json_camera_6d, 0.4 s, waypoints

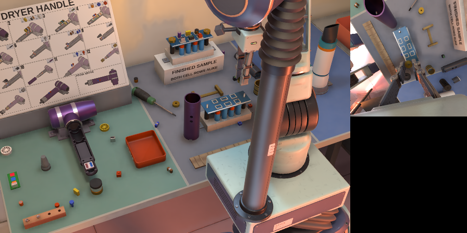R 206 -125 1526, -1 73 68, -27 -66 70, 22. Base. Camera 1125, 0 -73 -68
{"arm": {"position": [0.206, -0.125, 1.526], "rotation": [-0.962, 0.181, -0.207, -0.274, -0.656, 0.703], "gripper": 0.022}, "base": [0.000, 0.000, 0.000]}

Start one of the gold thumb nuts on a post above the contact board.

{"arm": {"position": [0.223, -0.099, 1.572], "rotation": [-0.920, 0.267, -0.288, -0.392, -0.632, 0.669], "gripper": 0.000}, "base": [0.000, 0.000, 0.000]}
